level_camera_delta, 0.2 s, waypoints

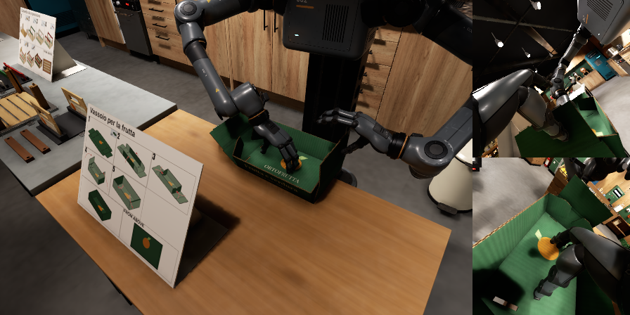R 94 625 703, 1 100 -2, 77 -2 -63, 96, tips 17 -12 122, 29 105 124, 6 107 124, -18 106 121. L 234 488 629, -69 58 44, 48 82 -32, 96, tips 16 11 122, 29 -102 125, 6 -106 124, -18 -107 121. Base. Camera 642, -4 66 75, 100 7 0

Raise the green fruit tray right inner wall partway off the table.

R497510503504500503500t500500500i500500500m500495502r500499500 L499502500501501501500t501499500i500496498m500500500r500500500 B500500500
